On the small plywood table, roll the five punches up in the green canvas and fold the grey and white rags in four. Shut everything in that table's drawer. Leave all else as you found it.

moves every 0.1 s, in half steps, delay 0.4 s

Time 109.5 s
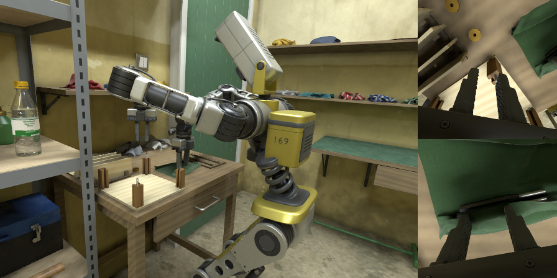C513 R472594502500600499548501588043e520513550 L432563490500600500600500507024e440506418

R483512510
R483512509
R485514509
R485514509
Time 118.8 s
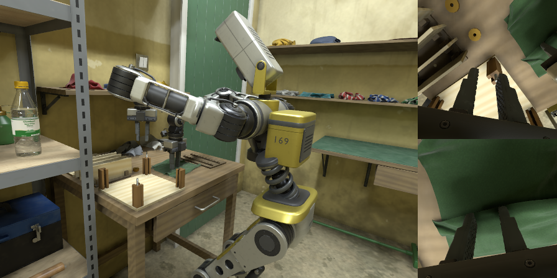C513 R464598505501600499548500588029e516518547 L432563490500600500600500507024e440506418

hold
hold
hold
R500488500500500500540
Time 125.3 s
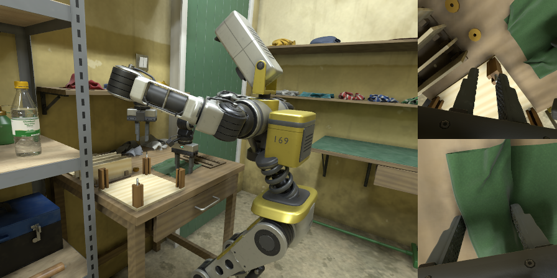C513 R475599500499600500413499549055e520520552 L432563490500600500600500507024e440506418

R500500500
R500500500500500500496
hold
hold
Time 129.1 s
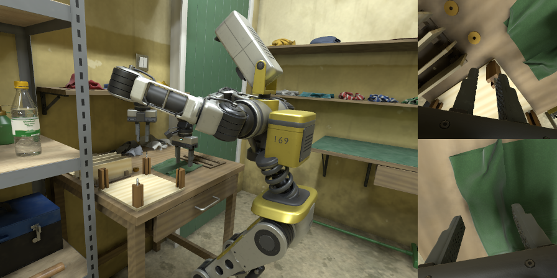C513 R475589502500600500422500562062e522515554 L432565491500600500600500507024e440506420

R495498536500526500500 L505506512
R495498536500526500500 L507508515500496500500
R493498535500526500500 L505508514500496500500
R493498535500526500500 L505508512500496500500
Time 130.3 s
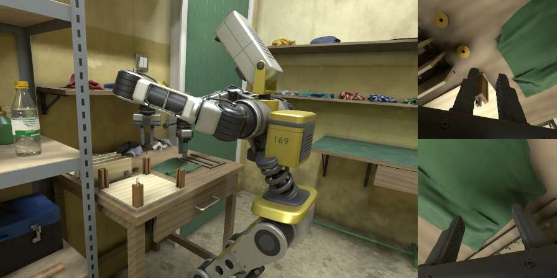C513 R470588525500600499469501595062e530515562 L436570501500600500598500517024e440509429

R481514528500516500500 L512548521
R488516517 L507558513502498500500
R495516508 L503560506
R500514502502500500500 L502552502
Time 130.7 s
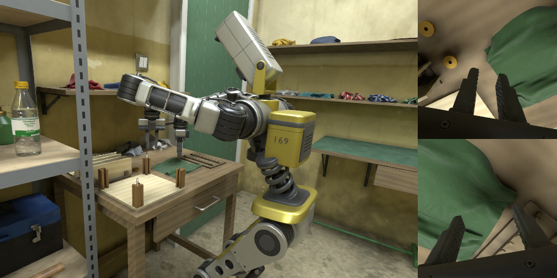C513 R465590535500600499488501599062e529517562 L439577507500600500598500522024e441512436

R500510500 L502540500
R500506498 L500528500e501504506
R500502500 L500514500e501500506
hold
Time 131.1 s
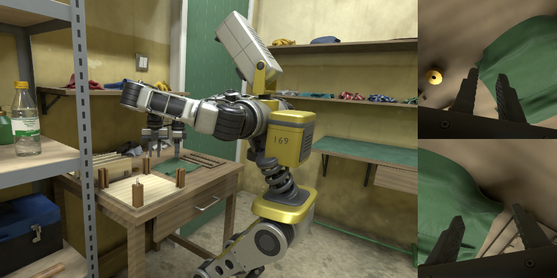C513 R463593538500600499493501600062e528519561 L441589510500600501597500523024e441518439

L500500500
hold
R500500500500500500496
hold
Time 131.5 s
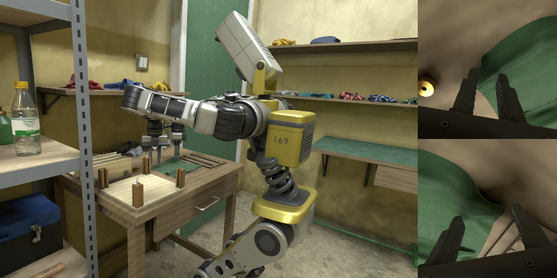C513 R463594538500600500493500600062e528520561 L441594510500600501597500523024e441519440

R500500500500500500496
hold
R500500500500500500496
hold
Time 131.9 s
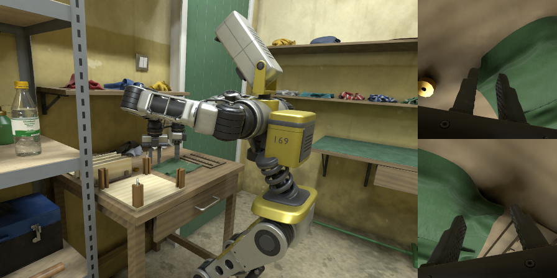C513 R463594538500600500493500600058e528520561 L441594510500600501597500523024e441519440

R500500500500500500496
hold
R500500500500500500496
hold
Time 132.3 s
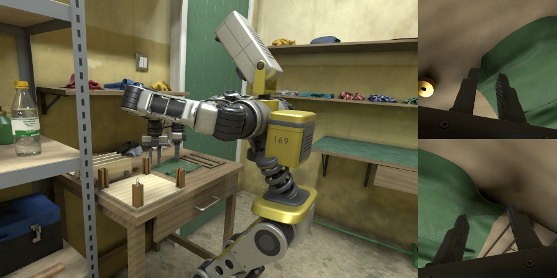C513 R463594538500600500493500600050e528520561 L441594510500600501597500523024e441519440

R500500500500500500496
hold
R500500500500500500496
hold
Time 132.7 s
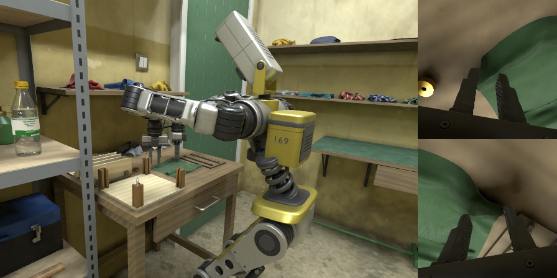C513 R463594538500600500493500600042e528520561 L441594510500600501597500523024e441519440

R500500500500500500496
hold
R500500500500500500496
hold
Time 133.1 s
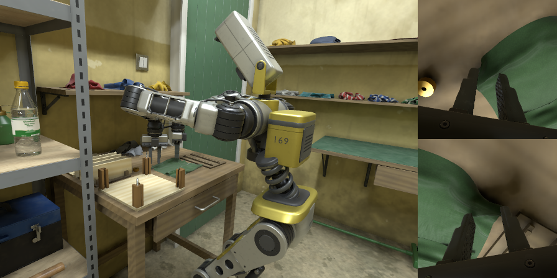C513 R463594538500600500493500600034e528520561 L441594510500600501597500523024e441519440

hold
hold
R500518500 L504518500
R500532500 L506532501
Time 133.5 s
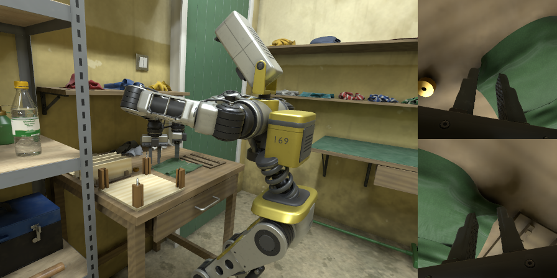C513 R463594538500600500493500600026e528520561 L441594510500600501597500523024e441519440

R500526500500500500497 L504526500
hold
hold
hold
R500502500
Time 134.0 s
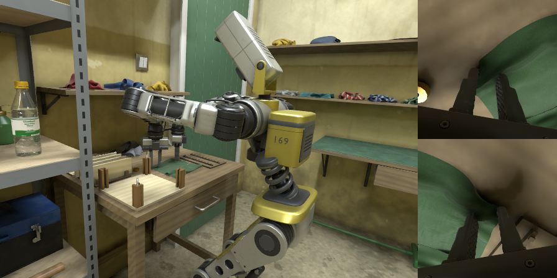C513 R463599538500600500493500600023e528522561 L442598510500600501597500523024e441521441

hold
R500500500
hold
L500502500
R500502500 L500504500
R500504500 L500506500
R500504500 L500506500
R500504500 L500506500
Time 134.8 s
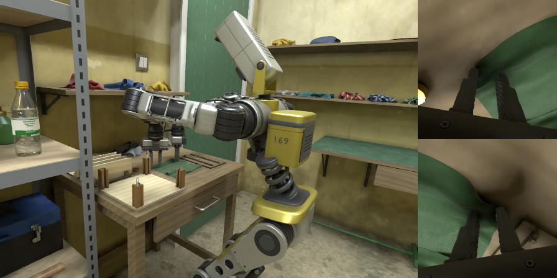C513 R463599538500600500493500600023e528522561 L442598510500600501597500523024e441521441

hold
R500504500
hold
hold
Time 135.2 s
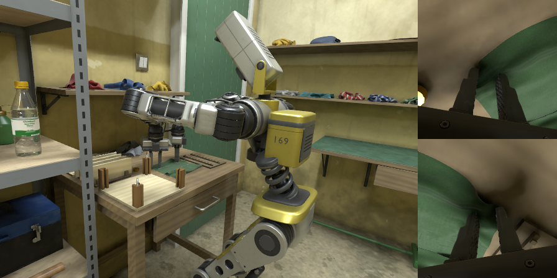C513 R463599538500600500493500600023e528523561 L442599510500600501597500523024e441521441

hold
R500506500498500500490 L500506500500500500490
R500504500498500500490 L500506500500500500490
R500504500500500500493 L502506498500500500493
R500506500500500500493 L502506498500500498493
L500506498498500498495
R502504498498500498495
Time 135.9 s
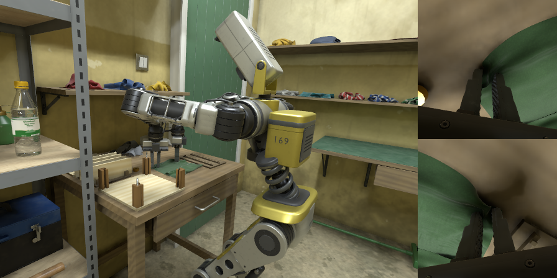C513 R463599538500600500493500600013e528523561 L441599510500600501597500524014e441521441

hold
R500506500500500500500 L500506498500500500500
hold
hold
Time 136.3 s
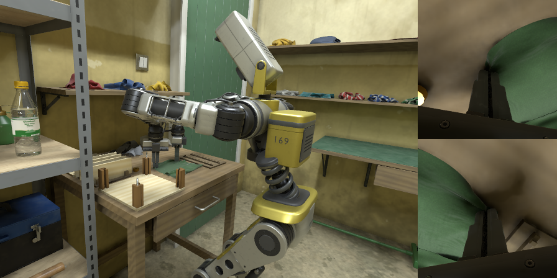C513 R463599538500600499493501600001e528523561 L442599510500600500597500524002e441521441

hold
hold
L500508498
hold
hold
L500506498
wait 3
L500508498
hold
hold
R502502500 L500504498
R504498498 L502498496
R506490499500500498500 L507490495
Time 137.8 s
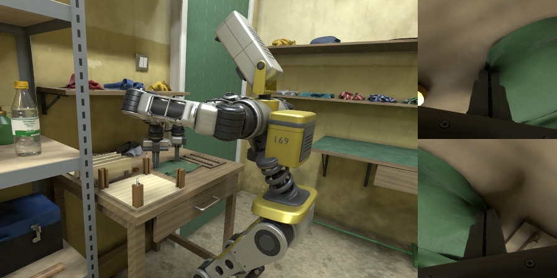C513 R463599538499600500493500600001e528523561 L442599510500600501597500524002e441521441

R506480497 L507482495
R507472495 L509474495498500500500
R509470493 L511470495
R511470493 L513470493
R513472491 L513472491
